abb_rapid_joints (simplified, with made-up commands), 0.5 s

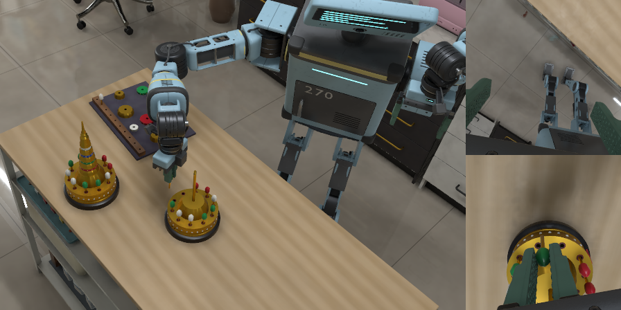R joints 104 52 -78 83 -95 96 127, 554 -374 145, 0 0 -100, -99 14 0, 15. L joints 8 143 43 108 144 -89 45, 364 234 428, 0 0 -100, 0 -100 0, 110. Torso joints 453. Base. Camera 1525 57 1356, -67 -17 -72, -34 94 9
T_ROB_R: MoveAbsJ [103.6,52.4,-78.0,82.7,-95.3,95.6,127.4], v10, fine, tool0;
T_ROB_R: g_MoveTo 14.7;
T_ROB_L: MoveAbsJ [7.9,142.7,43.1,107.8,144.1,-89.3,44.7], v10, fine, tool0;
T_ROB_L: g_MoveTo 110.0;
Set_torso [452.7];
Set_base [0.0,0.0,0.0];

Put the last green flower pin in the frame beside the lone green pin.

T_ROB_R: MoveAbsJ [102.7,48.0,-78.5,79.1,-96.5,94.1,128.3], v80, fine, tool0;
T_ROB_R: g_MoveTo 0.0;
T_ROB_L: MoveAbsJ [7.8,142.7,43.1,107.8,144.1,-89.3,44.7], v10, fine, tool0;
